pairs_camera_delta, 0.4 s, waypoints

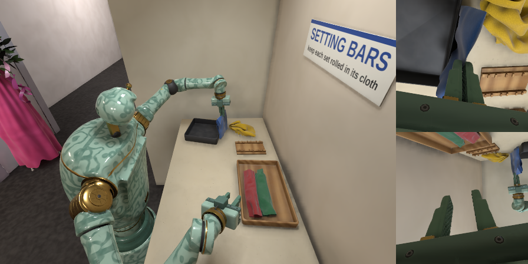R 119 225 668, 53 -18 83, -85 -11 52, 29. L 156 -112 1250, 16 83 54, 95 1 -31, 3. Base. Camera 786, -5 -82 -57

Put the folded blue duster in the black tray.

R: position x=+0 y=+0 z=+0 | L: position x=-122 y=+53 z=+81 rotation rx=-4.8 ry=+10.6 rz=-14.5 grip=-2 | base forward=+0 left=+0 turn_left=+0.0
